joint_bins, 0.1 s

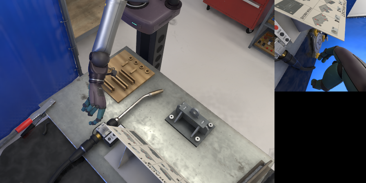R joints -37 50 -14 96 -32 -25 -25, 634 297 209, 69 -13 -71, 18 98 0, 57, tips 15 11 124, 24 83 126, 6 83 125, -10 40 66, -21 39 60. Torso joints 804. Base. Camera 849 745 1072, -42 -37 -83, -70 72 3

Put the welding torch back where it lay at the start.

done
